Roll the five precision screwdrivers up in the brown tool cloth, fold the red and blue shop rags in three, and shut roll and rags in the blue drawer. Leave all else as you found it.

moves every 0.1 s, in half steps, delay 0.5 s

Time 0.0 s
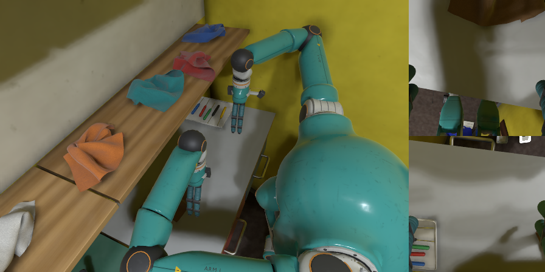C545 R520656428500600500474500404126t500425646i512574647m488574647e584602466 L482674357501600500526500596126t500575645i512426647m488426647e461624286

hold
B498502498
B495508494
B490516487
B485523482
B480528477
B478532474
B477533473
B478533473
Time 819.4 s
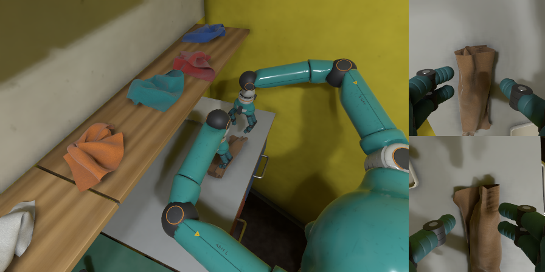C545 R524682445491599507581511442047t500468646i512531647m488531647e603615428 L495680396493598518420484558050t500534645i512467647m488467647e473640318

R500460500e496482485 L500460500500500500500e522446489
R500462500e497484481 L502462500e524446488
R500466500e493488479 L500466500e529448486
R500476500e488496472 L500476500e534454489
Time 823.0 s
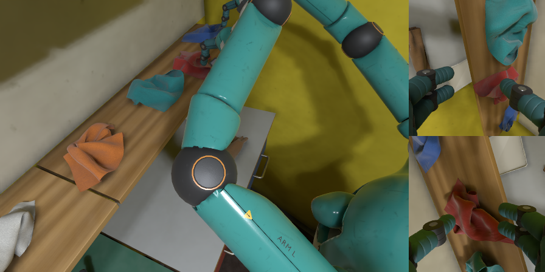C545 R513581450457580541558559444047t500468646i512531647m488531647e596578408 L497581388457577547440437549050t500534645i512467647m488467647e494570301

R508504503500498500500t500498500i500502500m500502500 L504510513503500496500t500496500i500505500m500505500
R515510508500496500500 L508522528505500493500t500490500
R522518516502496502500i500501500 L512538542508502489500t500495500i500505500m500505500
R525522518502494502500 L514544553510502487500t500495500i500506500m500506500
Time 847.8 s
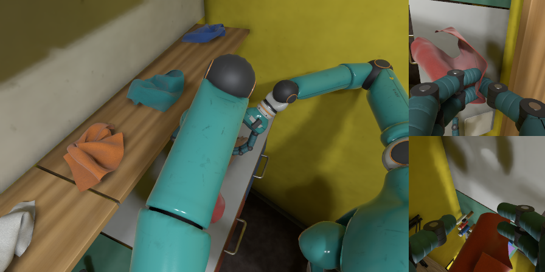C545 R507649384429566478570564468045t500469645i512530647m488530646e621611415 L481603335464592518417460538000t500509646i512497646m488497648e484571256

R500500500
hold
hold
hold
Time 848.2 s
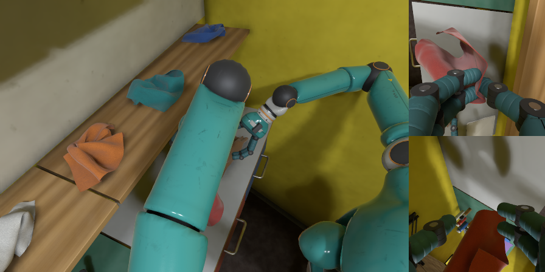C545 R507651383428565475570564468045t500469645i512530647m488530646e622613415 L481605334465592516416461539000t500509646i512497646m488497648e483572256

hold
hold
hold
hold
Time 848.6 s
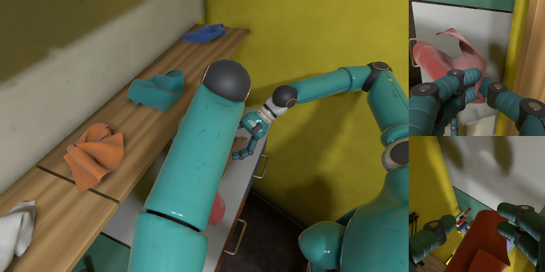C545 R507651383428565475570564468045t500469645i512530647m488530646e622613415 L481605334465592516416461539000t500509646i512497646m488497648e483572256

hold
hold
hold
hold
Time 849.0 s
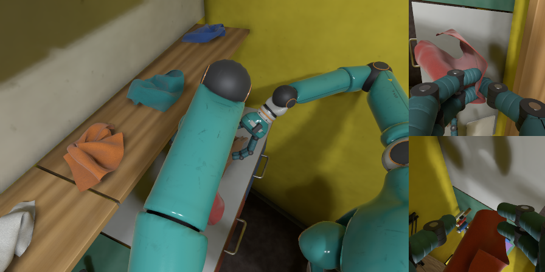C545 R507651383428565475570564468045t500469645i512530647m488530646e622613415 L481605334465592516416461539000t500509646i512497646m488497648e483572256

hold
hold
hold
hold
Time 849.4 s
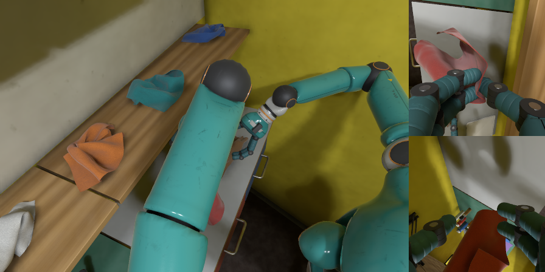C545 R507651383428565475570564468045t500469645i512530647m488530646e622613415 L481605334465592516416461539000t500509646i512497646m488497648e483572256

hold
hold
hold
hold
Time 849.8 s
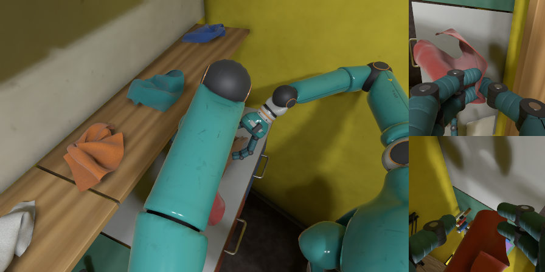C545 R507651383428565475570564468045t500469645i512530647m488530646e622613415 L481605334465592516416461539000t500509646i512497646m488497648e483572256

hold
hold
hold
hold
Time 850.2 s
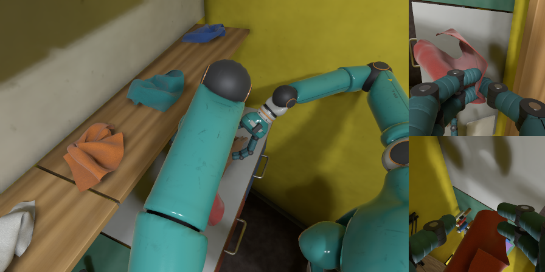C545 R507651383428565475570564468045t500469645i512530647m488530646e622613415 L481605334465592516416461539000t500509646i512497646m488497648e483572256

hold
hold
hold
hold
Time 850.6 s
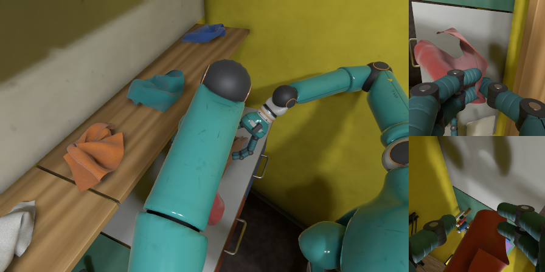C545 R507651383428565475570564468045t500469645i512530647m488530646e622613415 L481605334465592516416461539000t500509646i512497646m488497648e483572256

R499498496496502499500t500501500i500499499m500499500 L498500502500506500500
R498498489492504501500t500505499i500495499m500496499 L495500503500514500500
R498496486488504500500t500503500i500496500m500497500 L495500507500520500500
R499496484484504499500t500505499i500496499m500496499 L494500509500526500500
R497496481482506499500t500512497i500490498m500490498 L493498509500528500500
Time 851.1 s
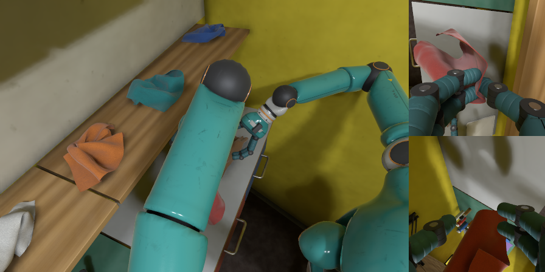C545 R507651383428565475570564468045t500469645i512530647m488530646e622613415 L481605334465592516416461539000t500509646i512497646m488497648e483572256

R497496479482506501500t500502500i500498500m500499500 L493498509500528500500
R497494481482506501500t500507499i500495499m500495499 L493498509500530500500
R497494481482506499500t500494502i500505501m500504501 L493500509500530500500
R495494481482506499500m500503501 L493500509500528500500
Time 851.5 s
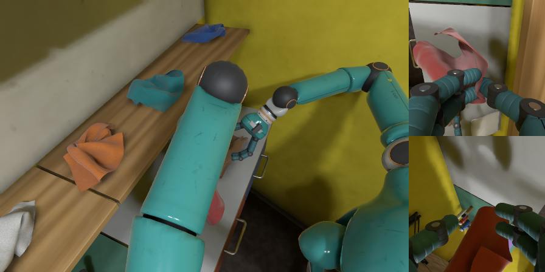C545 R507651381428564473569563463039t500472645i512527646m488528646e622613415 L480605335466592519420461546000t500509646i512497646m488497648e482573255

R497496481482506501500 L493500509500528500500
R497496481484506501500 L493500509500528500500
R497496481484506499500 L493498509500528500500
R497496479482506499500 L493498509500528500500
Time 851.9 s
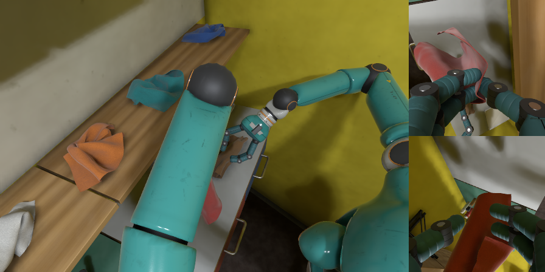C545 R506650377426560468567557452027t500478644i512522646m488523645e622614415 L479605338471592526432461562000t500508646i512497646m488497648e480575254

R497496479482506501500 L492500511500530500500
R497496481482504501500 L492500511500530500500
R497494481482504499500 L494500509500528500500
R497494481482506499500 L493500509500528500500
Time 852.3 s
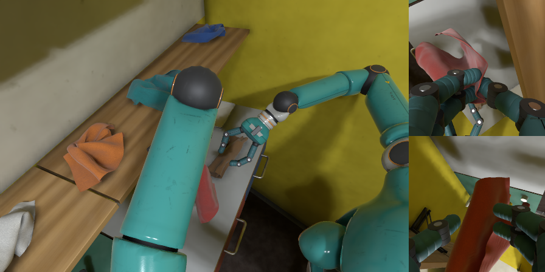C545 R505649373425555464564550442035t500473645i512526646m488525646e621615416 L477605340477592531446461575000t500508646i512497646m488497648e479578253

R497496479484506501500 L493500509500528500500
R497496479484506501500 L492498511500528500500
R497496481482506499500e498500502 L492498511500528500500
R497496481482506499500 L492500511500528500500
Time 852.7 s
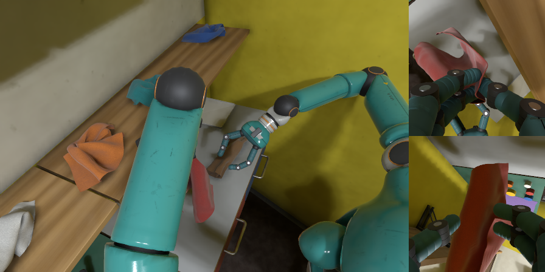C545 R505648369423550460562542434036t500473645i512526646m488525646e621617416 L476604342485592535463461585000t500508645i512497646m488497648e478580253

R497496481484506501500 L493500509500528500500
R495494479484506501500 L493498509500528500500
R497496481482506499500 L493500509500528500500
R497496481482506499500 L494500511500530500500
